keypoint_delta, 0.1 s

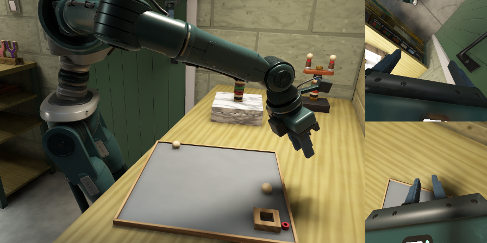R 280 326 604, 48 86 15, 30 0 -95, 27. L -55 130 1394, 0 100 0, -12 0 99, 110. Base. Camera 436, 0 40 92, 100 -1 0

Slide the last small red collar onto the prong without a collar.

R478514463511500482496500478 L500500500 B500500500
